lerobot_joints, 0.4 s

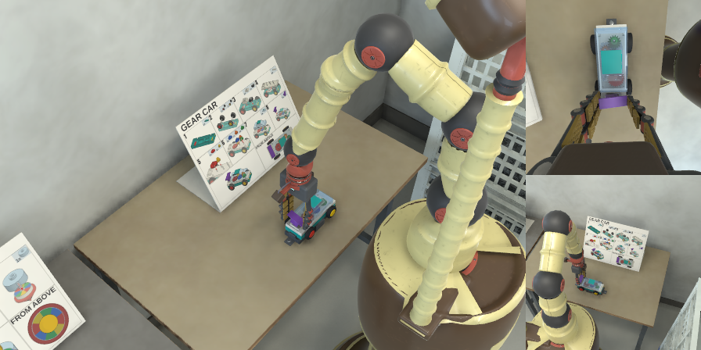R joints -9 5 45 112 -1 17 101, 413 64 86, 1 0 -100, -100 1 -1, 53. Torso joints 279. Base. Camera -193 903 1446, 43 -50 -75, -76 -64 -1
{"j1.pos": -9.5, "j2.pos": 5.5, "j3.pos": 44.6, "j4.pos": 112.2, "j5.pos": -0.8, "j6.pos": 17.4, "j7.pos": 100.8, "grip.pos": 40, "t1.pos": 278.9, "forward.pos": 0.0, "left.pos": 0.0, "turn_left.pos": 0.0}

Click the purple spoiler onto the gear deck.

{"j1.pos": -9.2, "j2.pos": 4.7, "j3.pos": 44.0, "j4.pos": 112.7, "j5.pos": 0.7, "j6.pos": 18.6, "j7.pos": 99.2, "grip.pos": 33, "t1.pos": 278.9, "forward.pos": 0.1, "left.pos": 0.0, "turn_left.pos": 0.0}
